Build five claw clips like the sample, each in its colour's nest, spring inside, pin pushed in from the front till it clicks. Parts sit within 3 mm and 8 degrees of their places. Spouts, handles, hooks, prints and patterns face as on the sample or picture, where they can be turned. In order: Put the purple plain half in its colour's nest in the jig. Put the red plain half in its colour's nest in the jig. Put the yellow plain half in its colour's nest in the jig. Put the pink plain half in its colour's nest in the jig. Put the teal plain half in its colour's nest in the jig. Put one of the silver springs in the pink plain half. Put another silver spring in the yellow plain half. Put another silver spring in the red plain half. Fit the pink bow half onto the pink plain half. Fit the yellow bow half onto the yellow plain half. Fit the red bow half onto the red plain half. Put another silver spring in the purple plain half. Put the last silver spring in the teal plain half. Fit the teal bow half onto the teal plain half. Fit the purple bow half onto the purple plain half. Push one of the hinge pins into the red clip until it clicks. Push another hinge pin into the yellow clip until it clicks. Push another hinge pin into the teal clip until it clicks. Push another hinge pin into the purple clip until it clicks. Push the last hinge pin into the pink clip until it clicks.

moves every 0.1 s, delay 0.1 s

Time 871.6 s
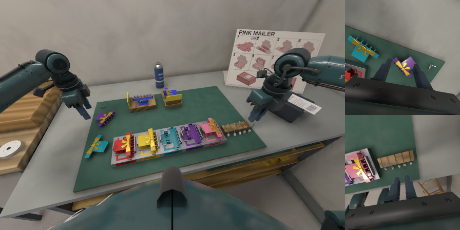C546 R579593331500600500597500524014e626532274 L412601351499600502464498593046e385557281 E500546

L497519555e534501535
L497518549503499501500e534498533
L497516542
L498513530502499500500
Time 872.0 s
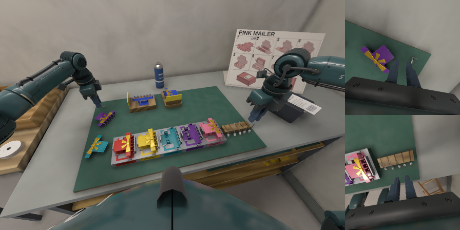C546 R579593331500600500597500524014e626532274 L410608370498600504463495593017e397557292 E500546

L499508518
L499504509
hold
hold
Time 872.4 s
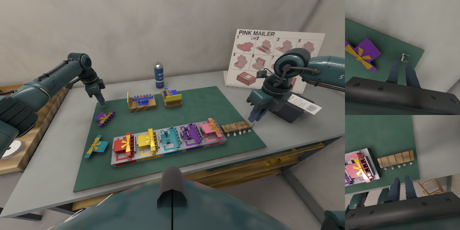C546 R579593331500600500597500524014e626532274 L410611377498600505462494592017e406557299 E500546

hold
L497502499503500501496
L495503498505500502500
L496507498
L499511499501500501500
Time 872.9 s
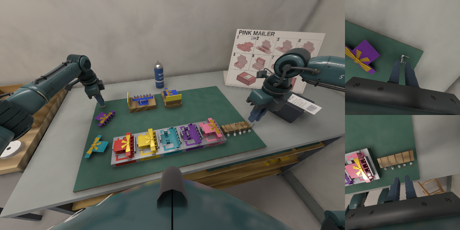C546 R579593332500600500597500524014e626532274 L409612376497600509462490592013e403558296 E500546

L501512500
L501510500
L500507500
L500505500
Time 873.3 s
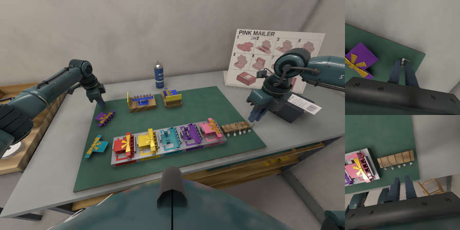C546 R579593331500600500597500524014e626532274 L409617376496599510463489592013e403560296 E500546

L500503500
L500502500500500500487
L500500501498500499500
L500500500496500498500
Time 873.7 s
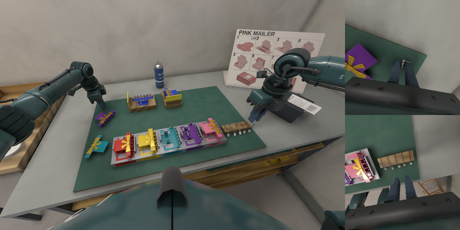C546 R579593332500600500597500524014e626532274 L409618376496599510463489592008e404561296 E500546

L500500500
hold
L500500500499500500500
hold
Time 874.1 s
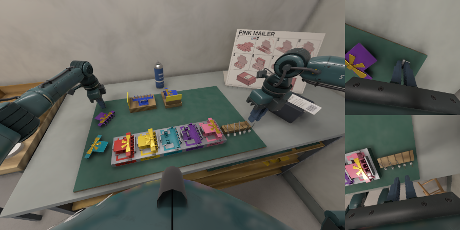C546 R579593332500600500597500524014e626532274 L409618376498600507462493592007e406560298 E500546

hold
hold
L501491499
L504481497500498500500
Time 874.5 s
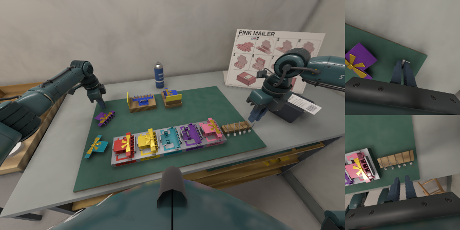C546 R579593331500600500597500524014e626532274 L409618376498600506462494592007e405559298 E500546

L511468493500494500500
L521463487499490500500
L532470479499485500500e488494493
L542481473499480499500
